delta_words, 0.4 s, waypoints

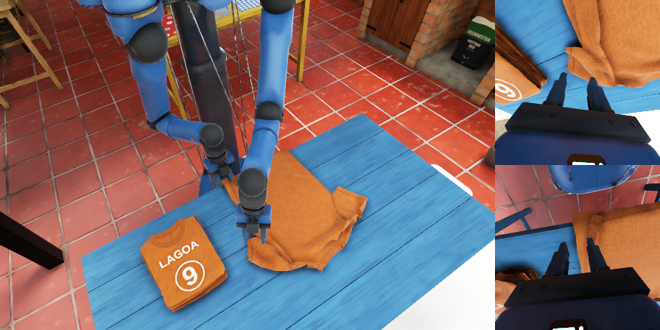R -146 845 592, 5 100 -8, 86 0 52, 36. L -35 802 348, -2 97 -24, 100 1 -8, 40. Base. Camera 1676, -6 79 61, 100 7 0

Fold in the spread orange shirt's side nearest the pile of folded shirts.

R right 7 down 2 away 7 tipaway 1 tipleft 1 L right 38 down 10 away 142 tipnear 2 tipleft 1 B500500500
